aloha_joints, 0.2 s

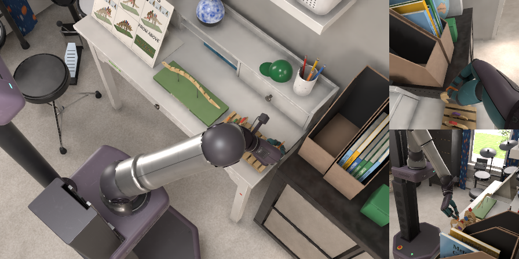R joints 48 50 32 117 50 -50 28, 533 -248 189, 71 -4 -70, -20 -97 -15, 0, tips 15 38 124, 16 53 125, 6 44 66, -10 40 58, -21 39 53. Torso joints 744. Base. Camera -90 -402 1509, 33 29 -90, 64 -77 -1
[0.843, 0.870, 0.563, 2.035, 0.865, -0.877, 0.480, 0.00, 0.015, 0.038, 0.124, 0.016, 0.053, 0.125, 0.006, 0.044, 0.066, -0.010, 0.040, 0.058, -0.021, 0.039, 0.053, 0.744, 0.000, 0.000, 0.000]

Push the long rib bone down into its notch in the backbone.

[0.845, 0.867, 0.564, 2.036, 0.866, -0.875, 0.480, 0.00, 0.016, 0.049, 0.120, 0.018, 0.043, 0.121, 0.006, 0.044, 0.063, -0.010, 0.041, 0.057, -0.021, 0.040, 0.052, 0.744, 0.000, 0.000, 0.000]
